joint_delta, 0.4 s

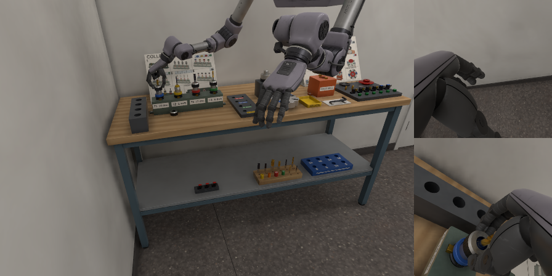R joints -3 34 91 8 -60 46, 457 -541 971, 0 -1 -100, 79 -61 0, 35, tips 15 21 124, 23 71 126, 5 72 125, -12 42 56, -28 40 51. L joints 20 -3 102 -3 -85 -1, 568 254 1085, 0 0 -100, -100 0 0, 96, tips 15 12 123, 26 -105 124, 5 -106 125, -16 -106 122, -40 -102 103. Torso joints 635. Base. Camera 1083 594 1357, -56 -67 -49, -75 66 -5

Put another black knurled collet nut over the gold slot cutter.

R650372362252234898485t502520495i499489498m500491497r500500500l500499501 L500500501500500500500 B500500500
